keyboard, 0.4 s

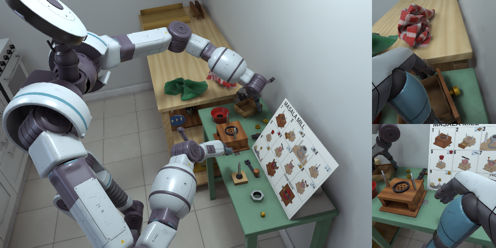R 0 978 987, -10 82 56, 99 0 17, 119, tips 21 -14 152, 30 130 154, 6 130 154. L 247 1068 1440, 20 97 12, 52 0 -86, 118, tips 22 11 152, 33 -127 155, 9 -128 154. Base. Camera 1111, -7 63 77, 99 11 0

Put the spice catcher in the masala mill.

L> a1 x25 thumb 0 -13 1 index 0 13 0 middle 0 14 0
